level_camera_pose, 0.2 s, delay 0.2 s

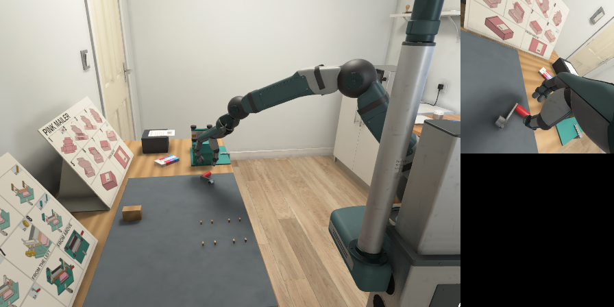R -78 449 982, -4 100 -6, -83 1 55, 42, tips 15 18 124, 23 74 125, 6 76 125. Base. Camera 527, 0 39 92, 100 -1 0
R480612496496600494417501555042t500500500i500500500m500500500 B500500500

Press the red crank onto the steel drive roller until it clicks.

R479613496496600493417500556029t500506500i500496500m500495499
